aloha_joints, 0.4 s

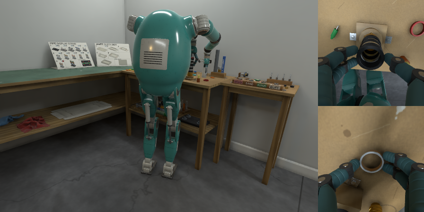R joints 81 36 -87 39 98 -71 10, 609 -262 797, 0 -1 -100, 99 16 0, 38, tips 0 -28 146, 12 28 147, -12 27 147. L joints 95 7 -76 90 -97 88 -8, 308 -153 911, 1 0 -100, -33 -94 -1, 42, tips 0 30 145, 12 -29 146, -12 -29 147. Torso joints 483. Base. Camera -1320 -392 1074, 90 28 -32, 31 -95 3
[1.659, 0.117, -1.328, 1.565, -1.688, 1.536, -0.140, 0.34, 0.000, 0.030, 0.145, 0.012, -0.029, 0.146, -0.012, -0.029, 0.147, 1.420, 0.628, -1.516, 0.689, 1.709, -1.233, 0.172, 0.30, 0.000, -0.028, 0.146, 0.012, 0.028, 0.147, -0.012, 0.027, 0.147, 0.483, 0.000, 0.000, 0.000]

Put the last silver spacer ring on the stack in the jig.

[1.662, 0.119, -1.325, 1.568, -1.686, 1.539, -0.138, 0.39, 0.000, 0.034, 0.145, 0.012, -0.032, 0.146, -0.012, -0.033, 0.147, 1.422, 0.634, -1.516, 0.697, 1.708, -1.237, 0.176, 0.15, 0.000, -0.018, 0.143, 0.012, 0.021, 0.145, -0.012, 0.020, 0.145, 0.483, 0.000, 0.000, 0.000]
